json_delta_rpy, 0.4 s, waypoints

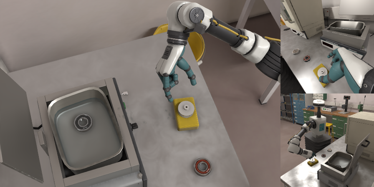R 440 -411 132, -37 54 -75, 82 57 0, 51, tips 15 2 125, 15 92 126, 6 44 74, -10 40 66, -21 39 59. Camera 580 120 1184, -1 -45 -89, -100 5 -1

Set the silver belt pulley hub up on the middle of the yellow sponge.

{"arm": {"position": {"x": 7.0, "y": -8.4, "z": 13.3}, "rotation": {"roll": 1.9, "pitch": 1.5, "yaw": 0.5}, "thumb": {"thumb_x": 0.0, "thumb_y": -0.2, "thumb_z": 0.0}, "index": {"index_x": 0.0, "index_y": 0.2, "index_z": 0.0}, "middle": {"middle_x": 0.0, "middle_y": 0.0, "middle_z": 0.1}, "ring": {"ring_x": 0.0, "ring_y": 0.1, "ring_z": 0.4}, "little": {"little_x": -0.4, "little_y": 0.1, "little_z": 0.1}}}
